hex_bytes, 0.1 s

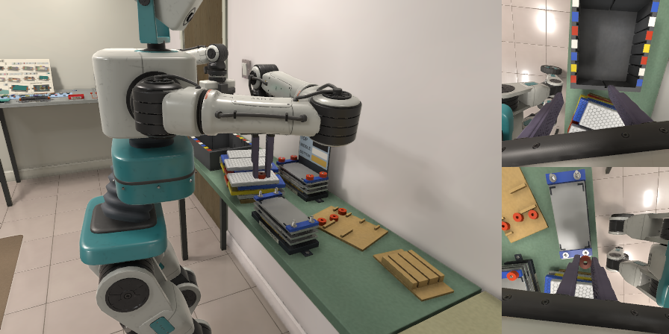R 38 357 851, 0 100 0, -98 0 -20, 23. L -117 323 1229, 0 100 0, 77 0 64, 91. Base. Camera 500, 1 37 93, 100 -2 0

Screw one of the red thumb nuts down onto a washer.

7FA80487C800800800D9F8008008008008008004A5800800800
